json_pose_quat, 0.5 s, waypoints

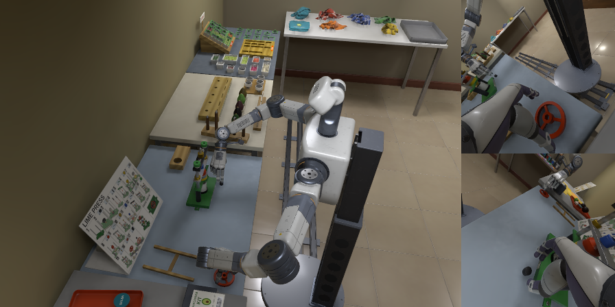R 524 -122 818, 0 0 -100, -18 98 0, 46, tips 15 16 124, 24 78 125, 6 77 125, -10 40 66, -21 39 60. L 317 398 812, 0 0 -100, 16 99 0, 96, tips 15 11 123, 24 -102 125, 6 -105 126, -10 -40 66, -22 -39 59. Base. Camera 26 1223 2088, 25 -75 -62, -94 -33 2
{"right": {"position": [0.524, -0.122, 0.818], "rotation": [0.001, 0.092, -0.996, 0.002], "gripper": 0.046, "thumb": [0.015, 0.016, 0.124], "index": [0.024, 0.078, 0.125], "middle": [0.006, 0.077, 0.125], "ring": [-0.010, 0.040, 0.066], "little": [-0.021, 0.039, 0.060]}, "left": {"position": [0.317, 0.398, 0.812], "rotation": [0.001, 0.079, 0.997, -0.001], "gripper": 0.096, "thumb": [0.015, 0.011, 0.123], "index": [0.024, -0.102, 0.125], "middle": [0.006, -0.105, 0.126], "ring": [-0.010, -0.040, 0.066], "little": [-0.022, -0.039, 0.059]}, "base": [0.000, 0.000, 0.000]}

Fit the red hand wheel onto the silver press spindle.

{"right": {"gripper": 0.047, "middle": [0.007, 0.078, 0.125], "ring": [-0.010, 0.040, 0.065]}, "left": {"position": [0.317, 0.396, 0.773], "rotation": [0.001, 0.088, 0.996, -0.001], "gripper": 0.095, "thumb": [0.015, 0.011, 0.124], "index": [0.024, -0.105, 0.125], "middle": [0.006, -0.104, 0.126], "little": [-0.021, -0.039, 0.059]}}
